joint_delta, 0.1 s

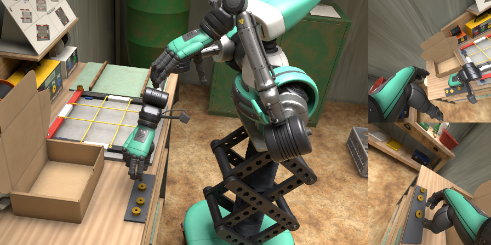R joints 95 -13 -85 62 73 -58 19, 489 277 937, 0 -1 -100, 52 85 0, 31, tips 15 24 124, 24 70 125, 6 70 125, -10 40 66, -22 39 60. L joints 116 67 -48 104 88 -115 34, 412 324 1268, 0 0 -100, -100 0 0, 96, tips 15 12 123, 21 -106 124, 4 -106 125, -13 -107 122, -28 -104 102. Torso joints 220. Base. Camera 589 1151 1701, -20 -81 -55, -98 18 9

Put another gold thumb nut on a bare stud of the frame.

R482492487488492520493501t499501500i500500501m500500500r500500500l500500500 L501499500499500499501500 B500500500
